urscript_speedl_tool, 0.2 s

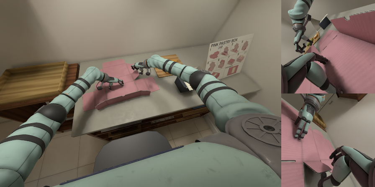R -22 542 545, -20 97 12, -86 -24 46, 29, tips 12 11 91, 13 68 91, 5 37 62. L -173 585 427, 2 100 3, -91 3 -41, 81, tips 14 8 102, 18 -89 104, 3 -90 105. Base. Head -14 53. Camera 1398, 2 85 53, 100 -2 0

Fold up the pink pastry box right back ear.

speedl(in_tool([-0.088, -0.088, 0.057, 0.00, 0.00, 0.00]), a=5) # right
rq_move(159) # right
set_thumb([0.000, 0.000, 0.000]) # right
set_index([0.000, 0.000, 0.000]) # right
set_middle([0.000, 0.000, 0.000]) # right
speedl(in_tool([-0.002, 0.002, 0.001, 0.00, 0.00, 0.00]), a=5) # left
rq_move(0) # left
set_thumb([0.000, 0.000, 0.000]) # left
set_index([0.000, 0.000, 0.000]) # left
set_middle([0.000, 0.000, 0.000]) # left
set_base([0.000, 0.000, 0.00])
set_head([0.00, 0.00])
